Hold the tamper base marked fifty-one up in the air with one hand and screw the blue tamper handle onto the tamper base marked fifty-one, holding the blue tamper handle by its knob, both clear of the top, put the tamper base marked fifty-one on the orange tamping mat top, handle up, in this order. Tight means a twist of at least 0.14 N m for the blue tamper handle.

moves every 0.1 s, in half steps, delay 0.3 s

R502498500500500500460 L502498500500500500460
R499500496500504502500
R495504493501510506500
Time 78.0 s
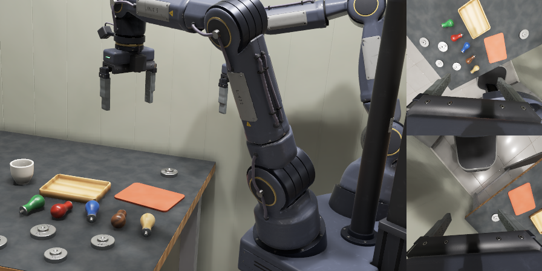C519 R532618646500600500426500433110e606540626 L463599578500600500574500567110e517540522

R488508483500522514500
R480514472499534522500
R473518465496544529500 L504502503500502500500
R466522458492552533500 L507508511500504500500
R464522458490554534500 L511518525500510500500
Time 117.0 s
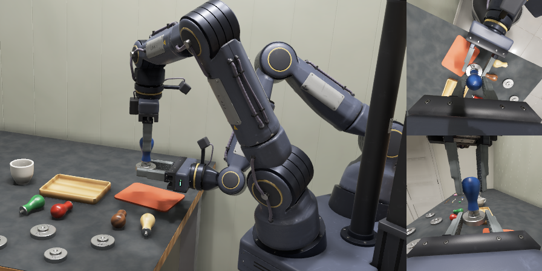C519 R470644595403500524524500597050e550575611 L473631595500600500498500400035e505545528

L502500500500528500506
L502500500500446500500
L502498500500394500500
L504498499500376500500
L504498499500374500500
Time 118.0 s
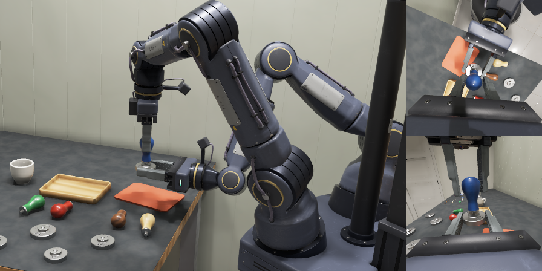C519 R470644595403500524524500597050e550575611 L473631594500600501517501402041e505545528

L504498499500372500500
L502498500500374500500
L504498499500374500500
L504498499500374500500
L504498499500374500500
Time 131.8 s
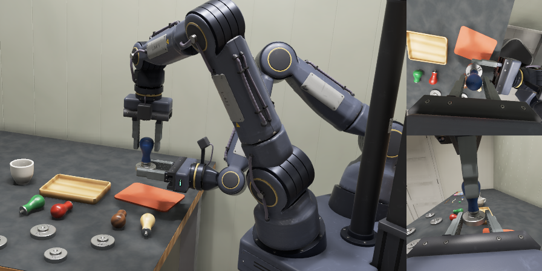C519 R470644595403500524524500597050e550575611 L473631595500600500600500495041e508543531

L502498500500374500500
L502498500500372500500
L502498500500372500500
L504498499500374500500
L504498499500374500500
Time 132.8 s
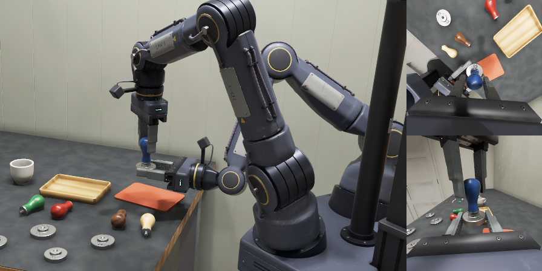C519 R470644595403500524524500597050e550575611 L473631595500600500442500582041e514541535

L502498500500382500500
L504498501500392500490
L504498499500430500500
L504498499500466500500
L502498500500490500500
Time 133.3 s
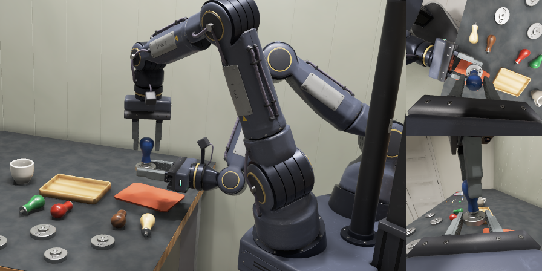C519 R470644595403500524524500597050e550575611 L473631595501600500401501485041e515540537

hold
hold
L504498499500500502495
hold
hold
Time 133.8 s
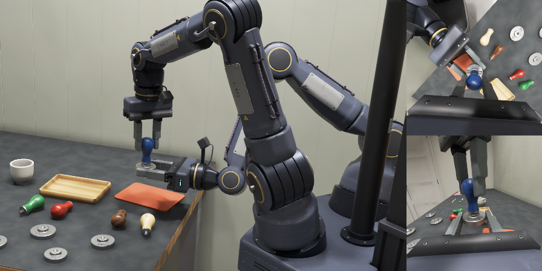C519 R470644595403500524524500597050e550575611 L473631595501600500411501454035e516540538

hold
L502500500500544500500
L502500500500590500500
L502498500500618500500
L504498499500622502500
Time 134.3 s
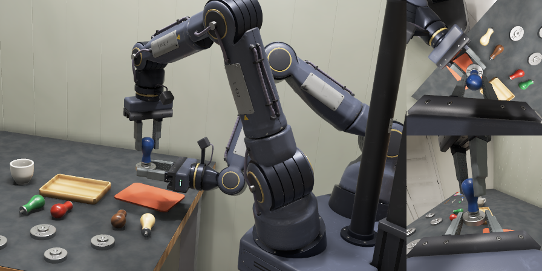C519 R470644595403500524524500597050e550575611 L473631595500600501410500456035e517540538

L504498499500628500500
L504498499500628500500
L502500500500628500500
L504500499500626500500
L502498500500628500500
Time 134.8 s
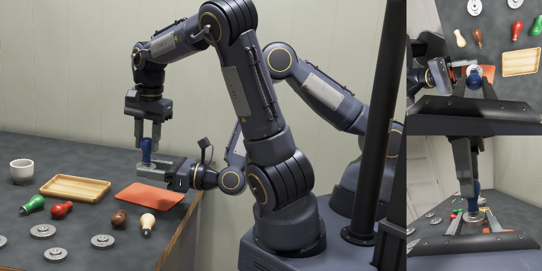C519 R470644595403500524524500597050e550575611 L473631595500600500417500556035e514541536

L504498499500628500500
L504498499500626500500
L504500499500626500500
L502500500500624500500
L502500502502626498500
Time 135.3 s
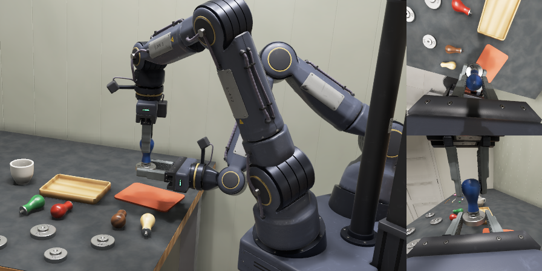C519 R470644595403500524524499597050e550575611 L473631595500600500514500599035e512542534

L504498501502626498500
L504498501502626500500
L504498499500626500500
L504498499500628500500
L504500499500626500500
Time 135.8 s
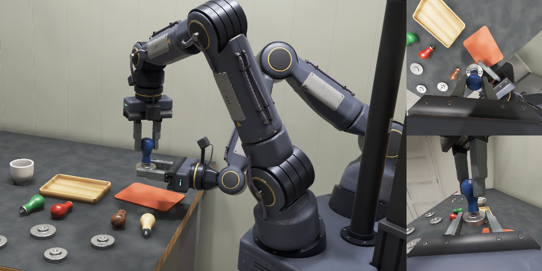C519 R470644595403501524524499597050e550575611 L473632595500600500595500532035e509543532

L504500499500626500500
L504500499500628500500
L504498499498624500500
L504498499498628500500
L504498499500628500500
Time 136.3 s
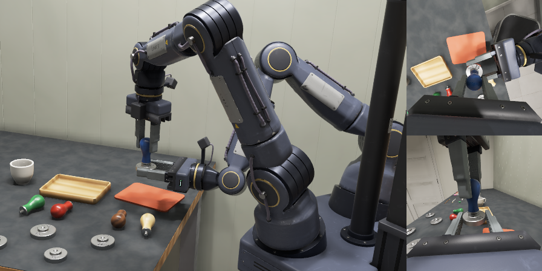C519 R470644595403500524524500597050e550575611 L473632595500600501570501429035e507544530

L504500498500628500500e481512490
L504500499498624500500
L502500500498622500500
L502500500500602500510
L502498500500528500506
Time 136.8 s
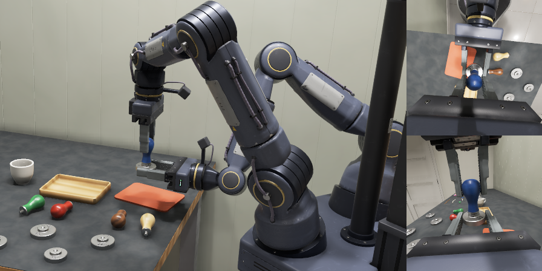C519 R470644595403500524524500597050e550575611 L473632595500600501466501406035e504546527

L504498499500444500500
L504498499498394500500
L504498499498380500500
L502498500500376500500
L502498500500372502500
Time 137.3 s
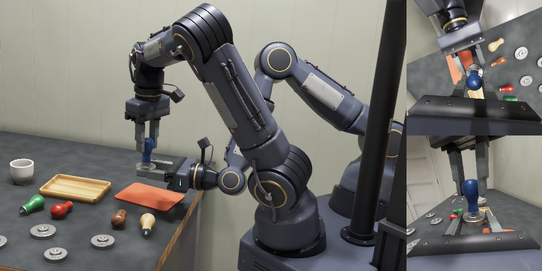C519 R470644595403500524524500597050e550575611 L473632595501600501445501417040e502547526

L504498499500374500500
L504498499500374500500
L502498500500374500500
L502498500498372500500
L502498500498374500500
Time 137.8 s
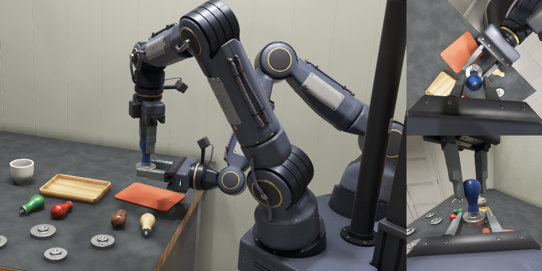C519 R470644595403500524524500597050e550575611 L474632595501600501549500413041e505545529

L502498500500374500500
L504498499500374500500
L504498499500372500500
L502498500500372500500
L502498500500372500500
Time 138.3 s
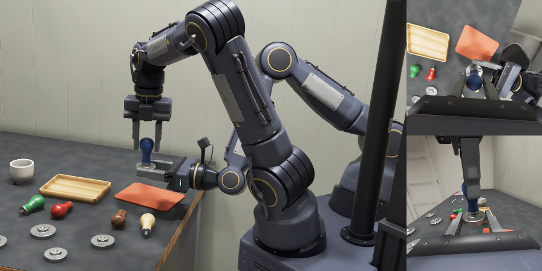C519 R470644595403500524524500597050e550575611 L473632595500600500600500506041e508543531

L504498499500374500500
L504498499500372500500
L504498499500372500500
L502498500500372500500
L502498500500374500500
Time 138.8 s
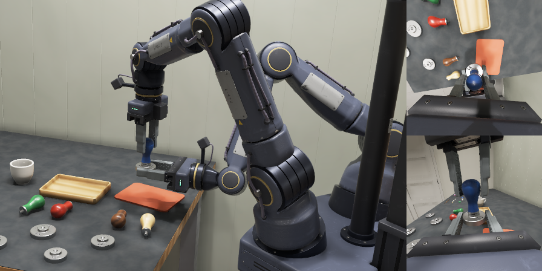C519 R470644595403500524524500597050e550575611 L473632595500600500528500596041e511542533

L502498502500374500500
L504498501500372500500
L504498499500372500500
L504498499500376500500
L502498500500374500500
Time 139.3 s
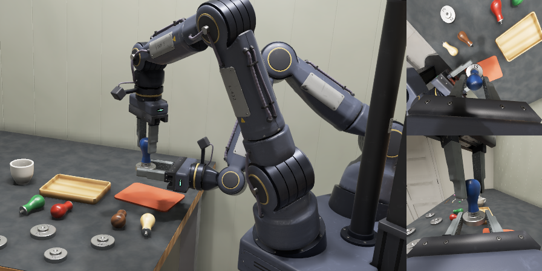C519 R470644595403500524524500597050e550575611 L473632595500600500433500575041e513541535

L502498500500380500500
L502498500500392500491e503500506
L504500499500428500500
L504500499500466500500
L504498499500490500500
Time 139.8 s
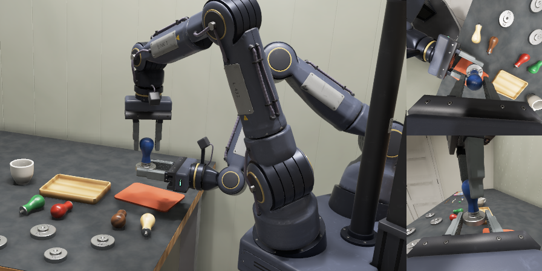C519 R470644595403500524524500597050e550575611 L473632595500600500403500477041e516540538

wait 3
L502498500500500500495
hold
hold
L504498499500544502500
L504498499500590502500
L504498499500618500500
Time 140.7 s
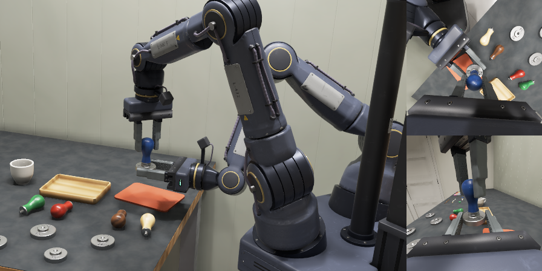C519 R470644595403500524524500597050e550575611 L473632595501600500411501454035e516540538

L502498500500622500500
L502498500500628500500
L504498499500628500500
L504498499500626500500
L504498501500624500500
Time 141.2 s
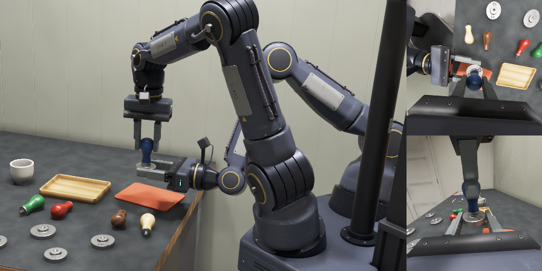C519 R470644595403500524524500597050e550575611 L473632595500600500403500525035e515540536

L502498500500628500500
L502498500500630500500
L502498500500626500500
L504498499500624500500
L504498501502624500500
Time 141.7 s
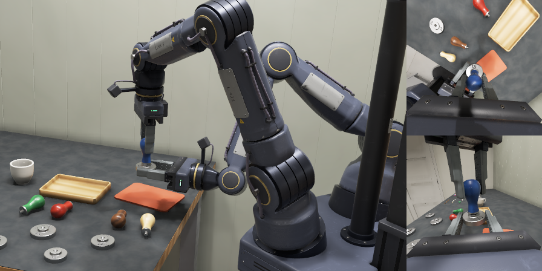C519 R470644595403500524524500597050e550575611 L473632595500600500481500598035e512542534

L504498499502626500500
L504498499500626498500
L504498499500626498500
L504498501500626498500
L504498499502626500500
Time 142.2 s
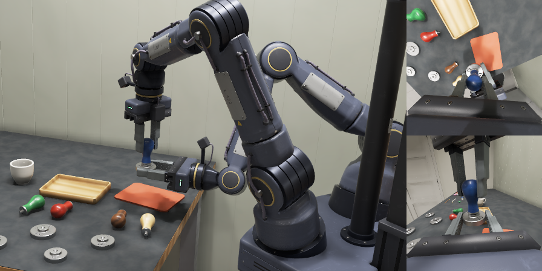C519 R470644595403500524524499597050e550575611 L473632595499600500579500561035e510543532

L504498499500626500500
L504498499500626500500
L504498499500626498500
L504498499500628498500
L504498499500628500500
